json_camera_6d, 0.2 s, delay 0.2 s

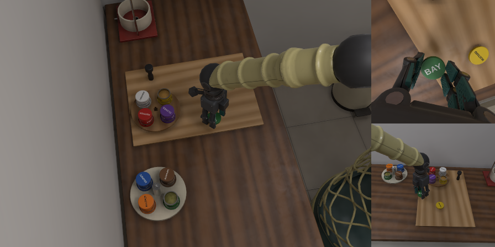R 99 -26 1460, 6 49 87, 58 -73 37, 48. Base. Camera 1341, -5 -50 -87
{"arm": {"position": [0.099, -0.026, 1.460], "rotation": [-0.814, -0.481, 0.326, 0.577, -0.729, 0.368], "gripper": 0.048}, "base": [0.000, 0.000, 0.000]}

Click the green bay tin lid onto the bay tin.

{"arm": {"position": [0.050, 0.052, 1.412], "rotation": [-0.815, -0.480, 0.325, 0.577, -0.726, 0.375], "gripper": 0.035}, "base": [0.000, 0.000, 0.000]}
